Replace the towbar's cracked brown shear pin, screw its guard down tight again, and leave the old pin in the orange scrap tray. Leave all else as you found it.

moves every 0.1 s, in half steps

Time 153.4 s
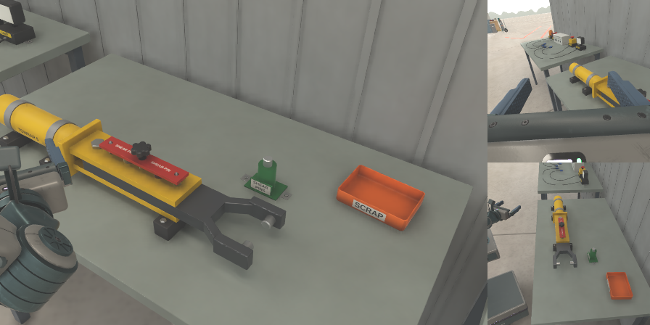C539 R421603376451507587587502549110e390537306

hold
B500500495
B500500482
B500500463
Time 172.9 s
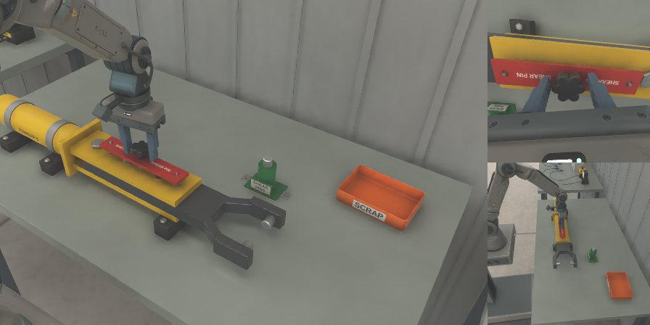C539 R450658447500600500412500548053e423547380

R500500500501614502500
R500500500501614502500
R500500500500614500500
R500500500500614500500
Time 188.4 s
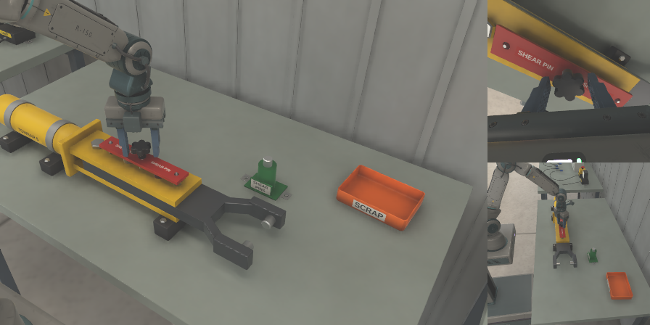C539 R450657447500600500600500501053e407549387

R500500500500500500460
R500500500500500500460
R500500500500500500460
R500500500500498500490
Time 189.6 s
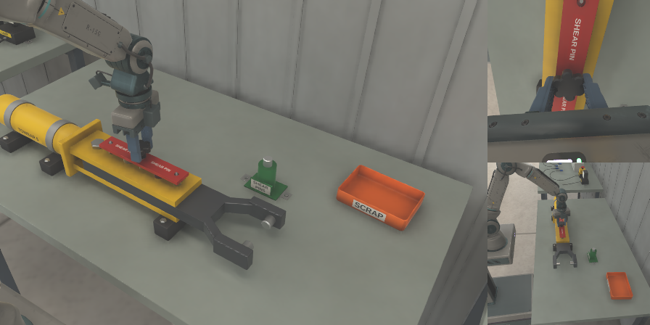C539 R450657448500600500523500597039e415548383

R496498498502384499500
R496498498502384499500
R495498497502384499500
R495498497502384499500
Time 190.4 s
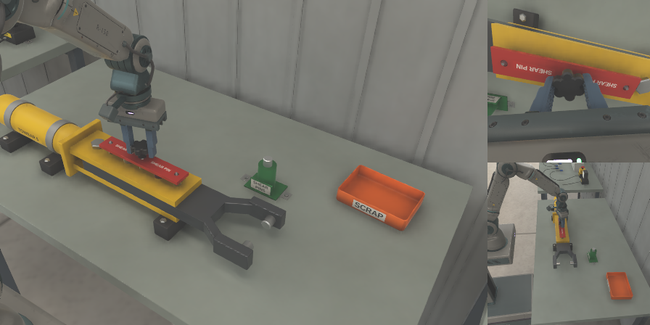C539 R450657448500600500401500517039e423547380

R496498495499384498500
R496498495499384498500
R498498494499384498500
R498498494499384498500
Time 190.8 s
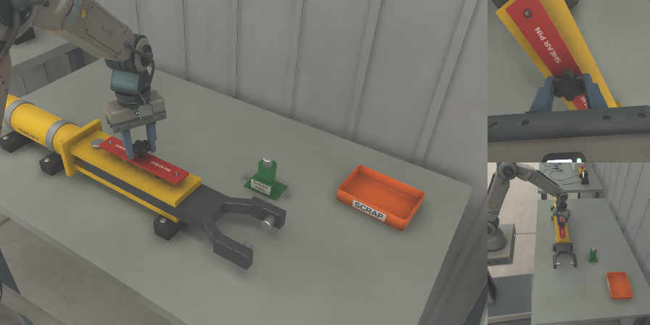C539 R450657448499600500420499440039e428548378

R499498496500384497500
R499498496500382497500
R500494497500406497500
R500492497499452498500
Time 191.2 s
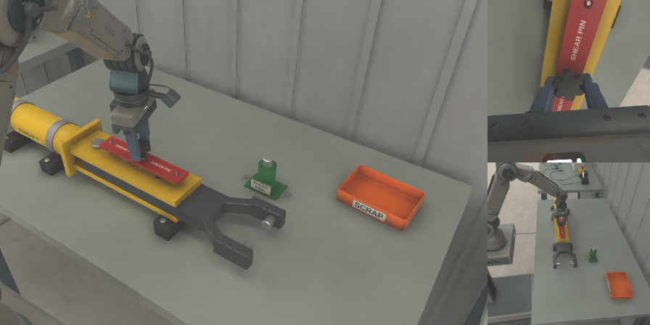C539 R450657447500600500479500402039e432548376

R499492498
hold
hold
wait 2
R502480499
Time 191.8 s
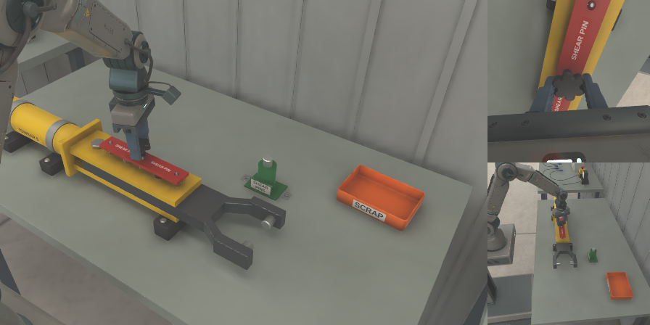C539 R450656447500600500480500402039e432548375

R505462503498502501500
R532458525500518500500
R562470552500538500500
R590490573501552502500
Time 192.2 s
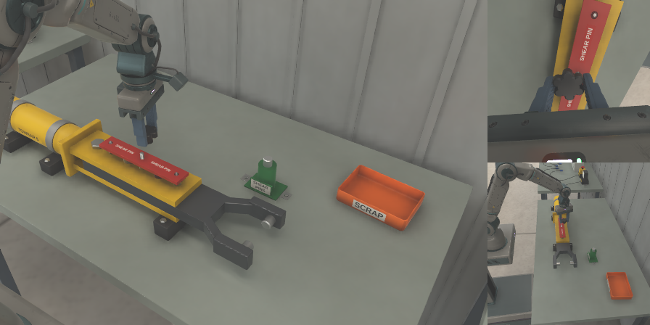C539 R456649452500600500468500405040e433549377

R600506581501558502500
R601530582500560500490
R593554576502556499490
R569588557502542499490
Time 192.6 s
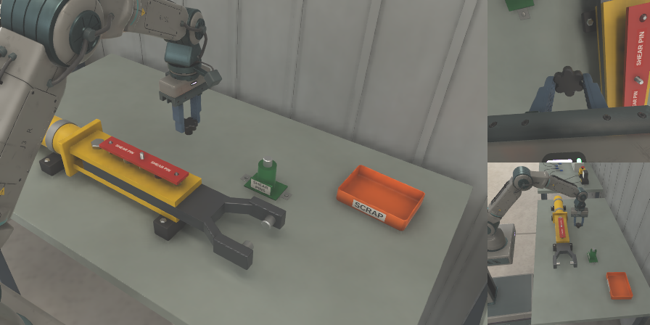C539 R475654468499600500433499426039e443562392

R545612535502526499500
R520628517
R507626505
R500600500
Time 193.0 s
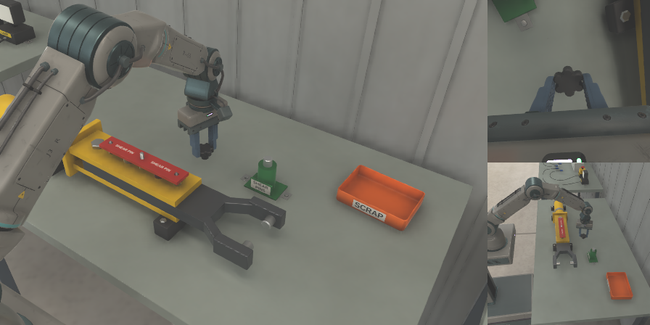C539 R482678473500600500425500434039e450576402

R499572498
R499546498
R499532498
R500518500
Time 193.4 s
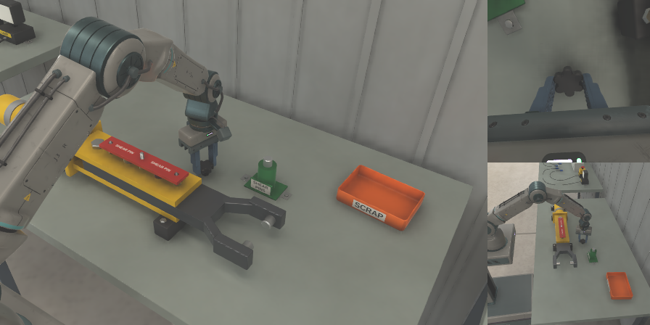C539 R481688473500600500425500434039e451581405

hold
hold
R501502502
hold
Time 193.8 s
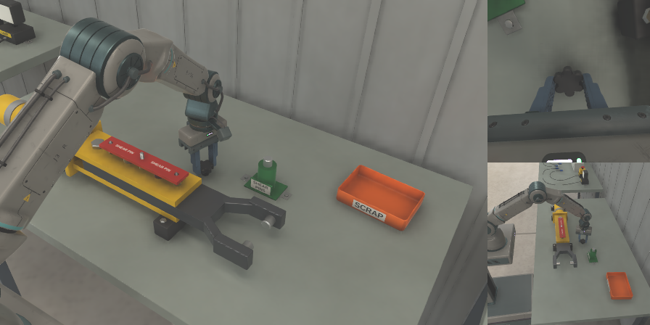C539 R481688473500600500425500434039e451581405

hold
hold
R500500500
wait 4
R500500500500500500522
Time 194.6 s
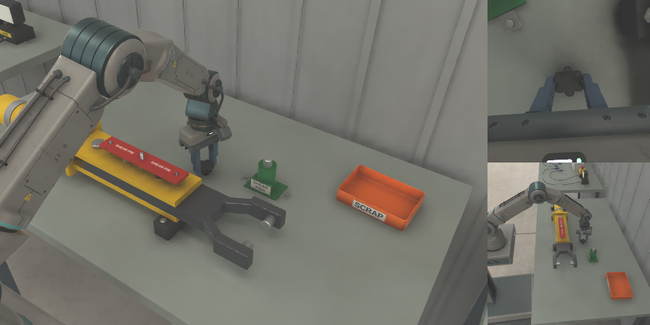C539 R482688473500600500425500434039e451581405

hold
hold
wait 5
R501502502
hold
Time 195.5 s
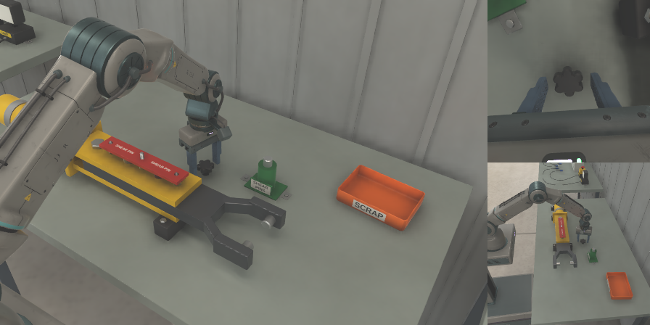C539 R482688473500600500425500434061e451581405

hold
hold
R499480496
R499458496500502500505
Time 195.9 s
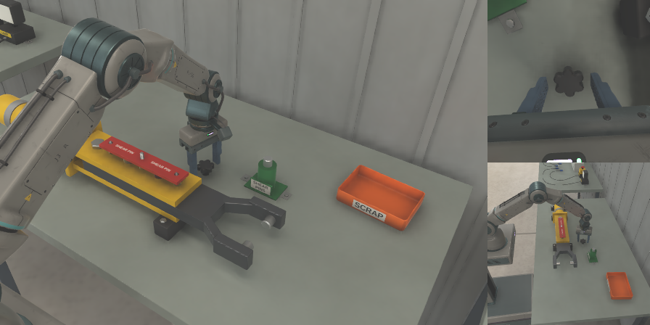C539 R482688473500600500425500434061e451580405

R499424498
R497402500500500500500
R496384498499498498500
R489380491496498495500
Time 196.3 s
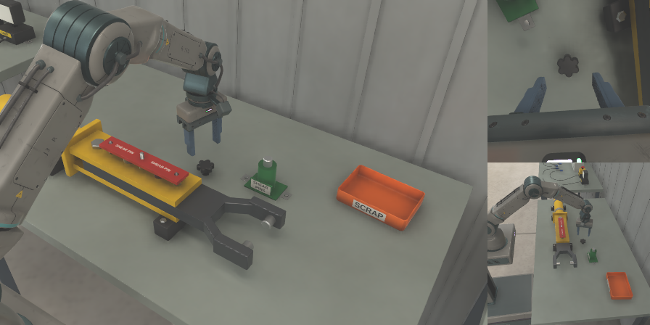C539 R481669473501600500425500434066e448572400

R467394470486492486500
R443414448475486474500
R422448432466482463500
R414474423463480456500
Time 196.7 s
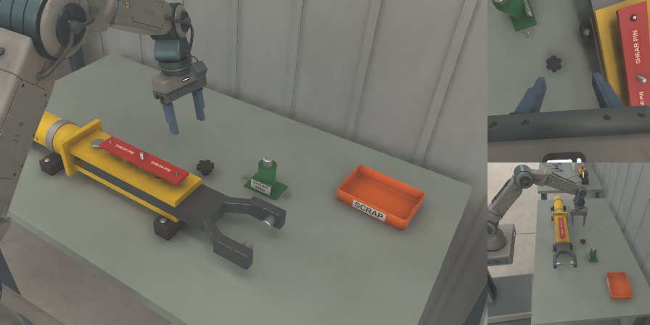C539 R471651464517598486431502428066e434560394

R412492420460478455500
R414494423461480457500
R429498437468484465500
R448500454477488472500
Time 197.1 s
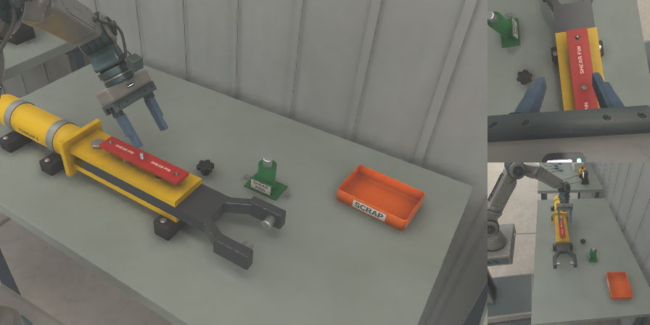C539 R454649450547582468442501418066e417554393

R472500474486492486500
hold
R500502497499500498500
hold
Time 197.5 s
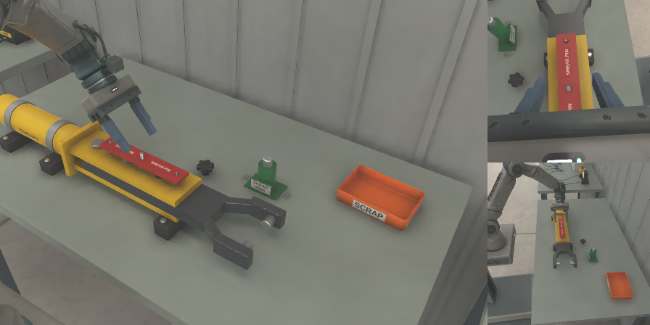C539 R451649446554577465445500417066e414554393

hold
hold
R500500500
R501512502498500501491
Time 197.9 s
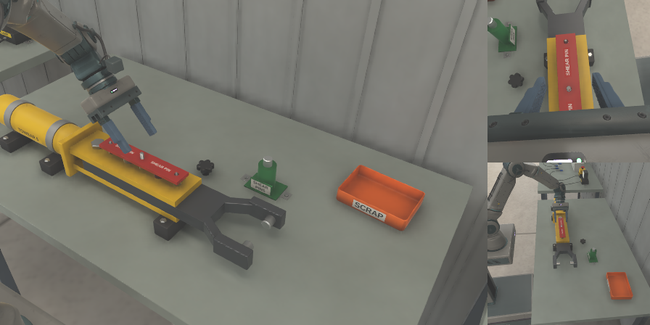C539 R451649446554577465445500417063e414554393

R506536500
R507552502498502501500
R506552500
R500538500500500500500
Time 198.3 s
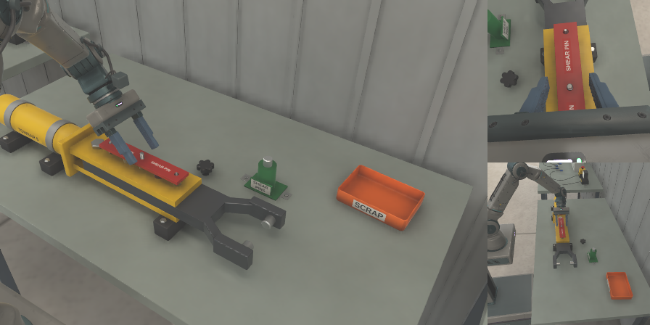C539 R452659446553577463444499417057e415558398

R500522497
hold
hold
hold
R500500500500500500460
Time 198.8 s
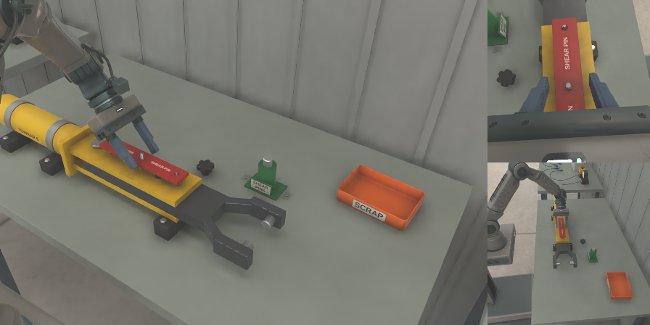C539 R452661446553577464444499417057e415559399

R500500500500500500460
R500500500500500500460
R500500500500500500490
R500500500500500500490
R500500500500500500490
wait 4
R501484502
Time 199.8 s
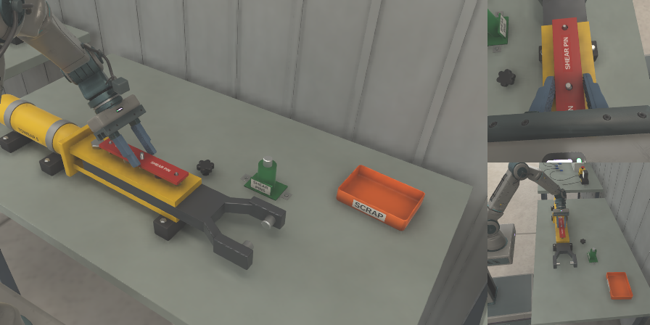C539 R452661446553577464444499417040e415559399

R501468502
R500452500
R502448506500496500500
R519452541500470500500
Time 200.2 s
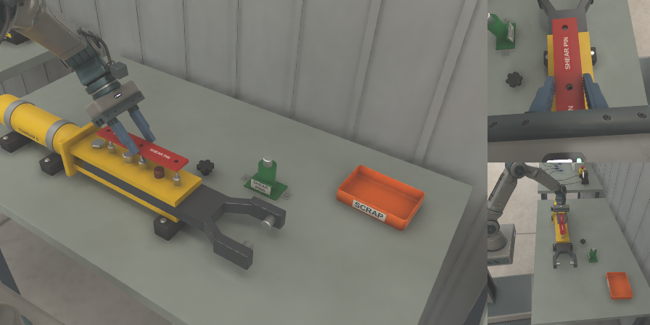C539 R452651447554577465447499415040e414556395

R534464581500442500500
R545482612500420500500
R549498626502410499500
R550508631503406500500
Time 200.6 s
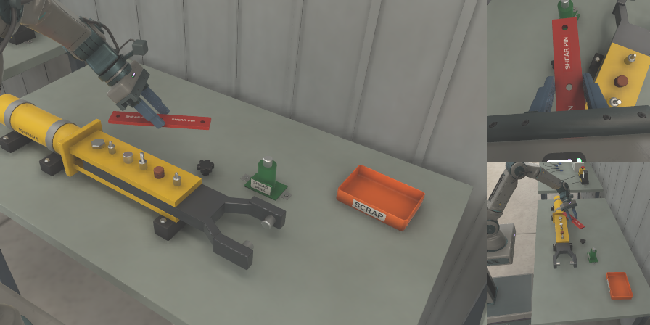C539 R462648470564577499500499400040e417556395

R546514632501406502500
R542528627501408502500
R537550618502412499500
R528586589503434500500
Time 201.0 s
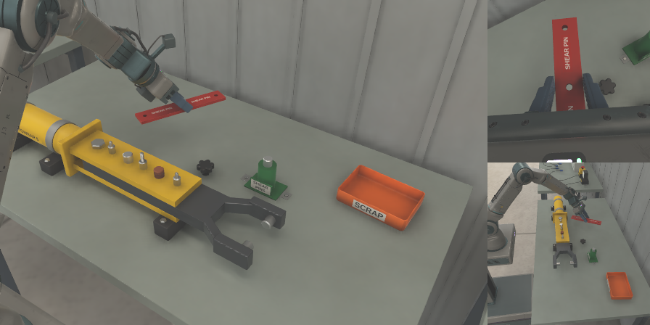C539 R470656495553577536558499418040e426561399

R515614555501458502500
R505630525501478502500
R498628507
R496604498
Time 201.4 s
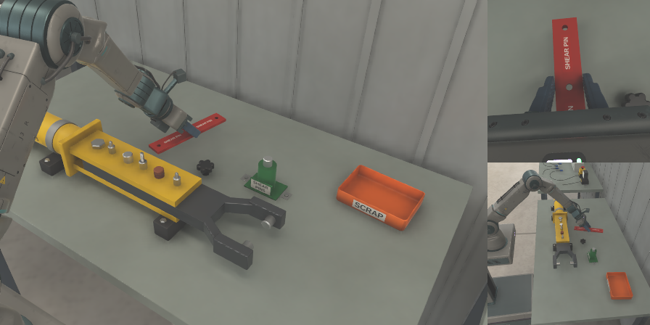C539 R472681500547577544568500427040e429573410

R497574497
R500548497
R500534497
R499518498
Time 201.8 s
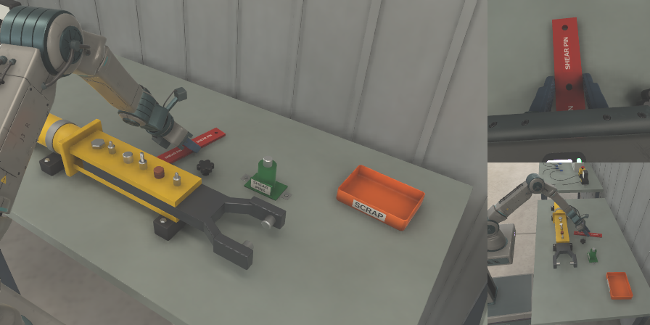C539 R472691500547577544568500427040e426580416

hold
hold
hold
R498502501498500501521
R497502503
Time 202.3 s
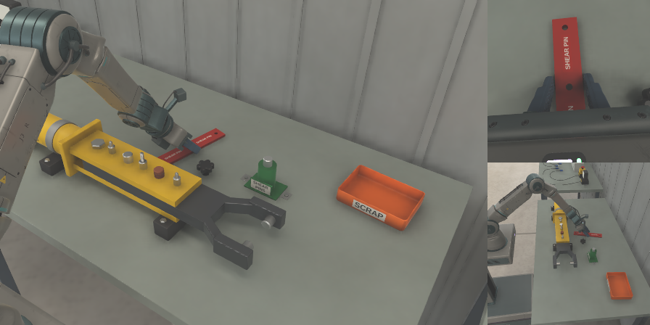C539 R471691500547577544568500427057e425580416

R500502500500502500500
hold
hold
hold
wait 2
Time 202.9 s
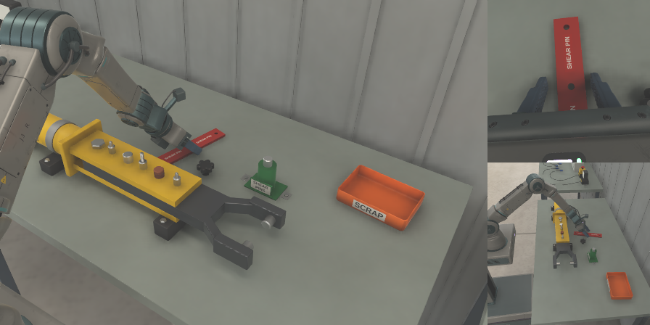C539 R471691500547577543568500427061e425580417

R502472499500500500486
R502438499
R501398502
R500382500
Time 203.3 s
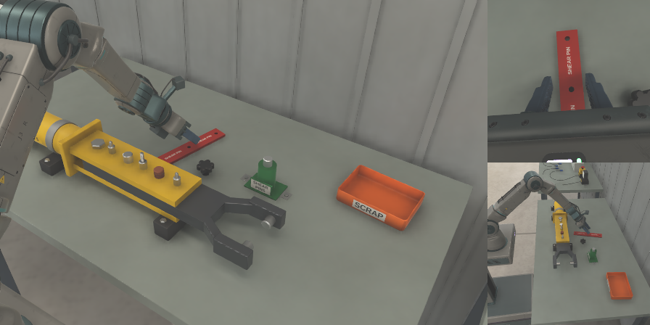C539 R471680500547577543568500427047e427574411

R500372494
R497376481
R491392452498502501500
R484414419497504503500
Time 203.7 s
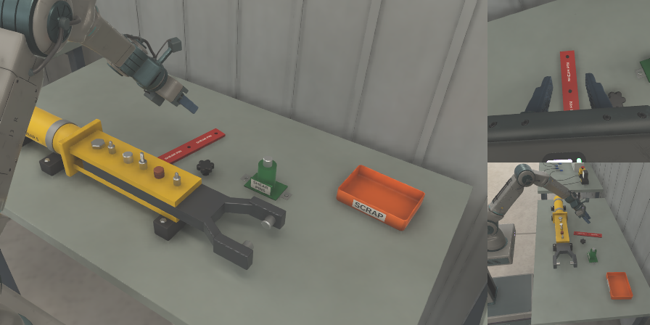C539 R470655495547577543567500426047e430560397

R479448392497506503500
R478476377497506503500
R477500370497506505500
R476508369497506505500
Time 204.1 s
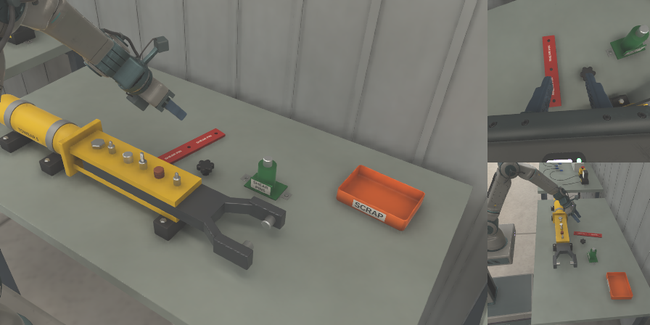C539 R466648472547579540565500424047e423547380

R476512369497506505500
R475512377495506504500
R480510399495506504500
R486508425495504504500
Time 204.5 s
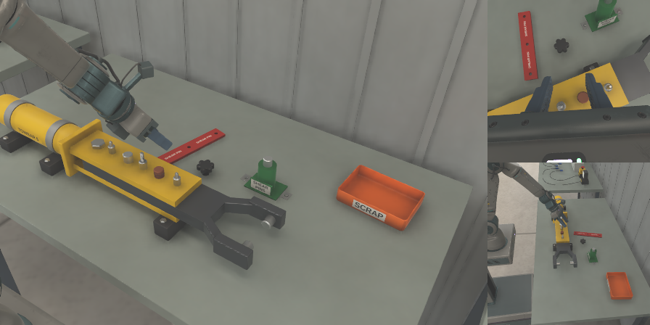C539 R461649448546581536562500422047e417540365

R494506458
R497504484498502501500
hold
hold
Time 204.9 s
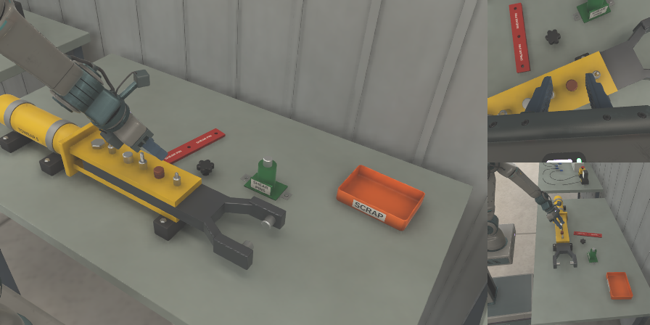C539 R460650443546582535561500421047e415539361

R504522502500500500487
R507544502
R507556502
R504550502
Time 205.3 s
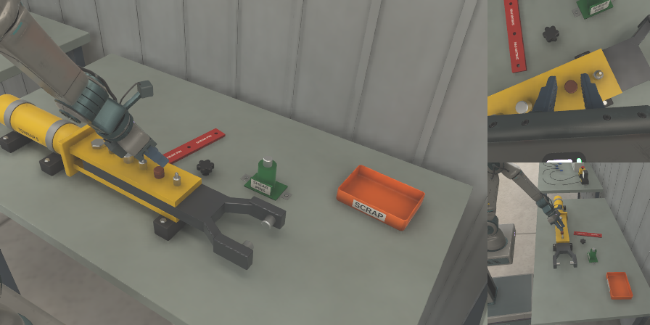C539 R461657443546582535561500421034e417541367

R502542499
R500536500
R500524500
hold
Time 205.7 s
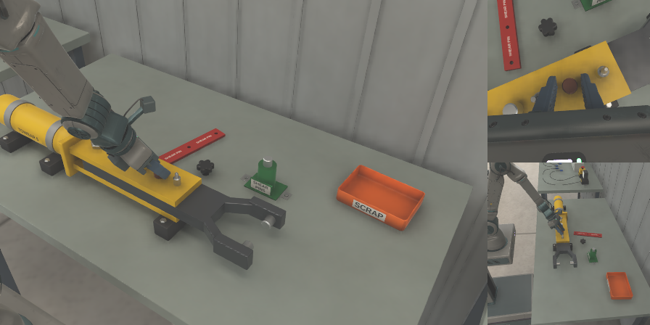C539 R462665443546582535561500421034e419544374

R502502499
hold
R500500500498500501466
hold
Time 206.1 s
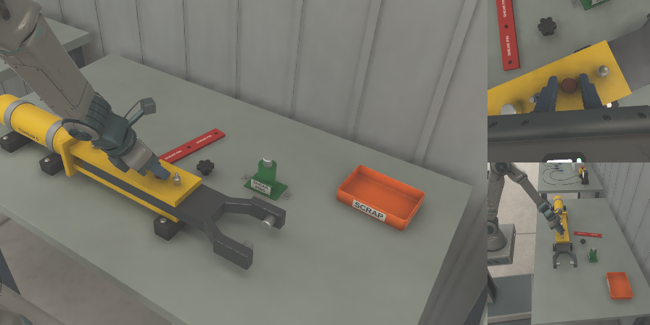C539 R462665443546582535561500421021e420544374

R500500500500500500500
hold
hold
hold
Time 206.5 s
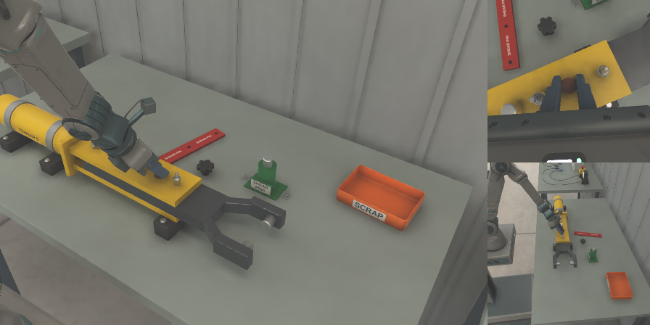C539 R462665443546582535561500421021e420544374

R500480500
R500460500
R500438500
R501428502502500499500
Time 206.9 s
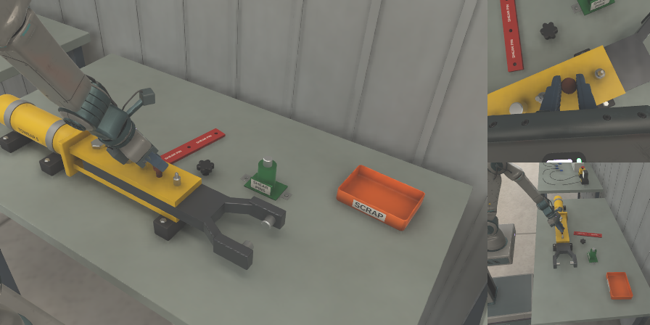C539 R462658443546582535561500421021e417542368

R501416502
R507408502
R528406502502502499500
R559414505502506499500
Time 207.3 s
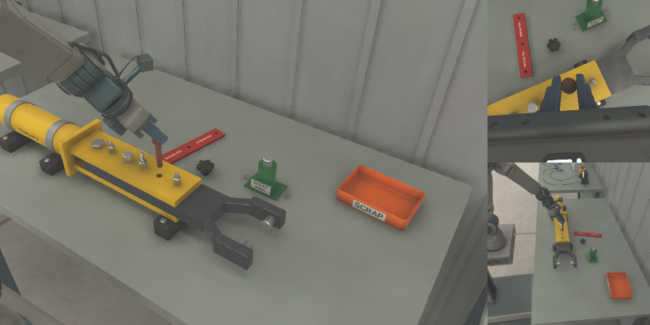C539 R464640443546582535560500420021e414538356

R596448505500508497500
R622482505500510497500
R636504503500512497500
R636508503503514497500
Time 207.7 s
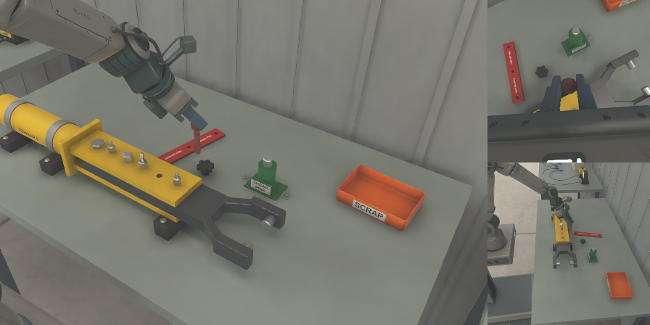C539 R486634444549581532555500416021e420540359

R636508503502514496500
R636508503502512496500
R637508504502512496500
R636508503502512496500
